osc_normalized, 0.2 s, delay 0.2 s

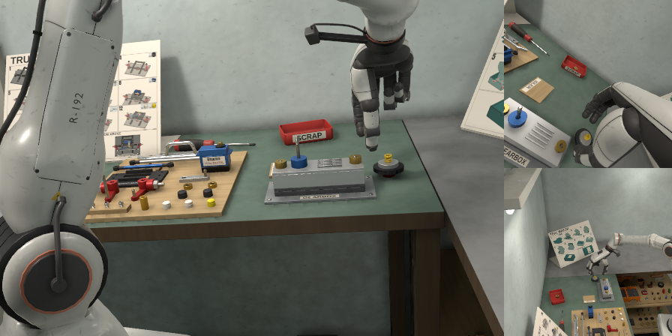R 601 -302 95, 1 1 -100, 98 20 1, 59, tips 21 27 176, 34 107 178, 9 107 178, -14 57 93, -30 56 84. Base. Camera -377 -433 400, 88 33 -34, 31 -94 -11

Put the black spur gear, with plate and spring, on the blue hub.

[0.021, -0.037, -0.096, 0.000, 0.000, 0.000, 0.13, 0.000, 0.000, 0.000, 0.000, 0.000, 0.000, 0.000, 0.000, 0.000, 0.000, 0.000, 0.000, 0.000, 0.000, 0.000, 0.000, 0.000, 0.000]
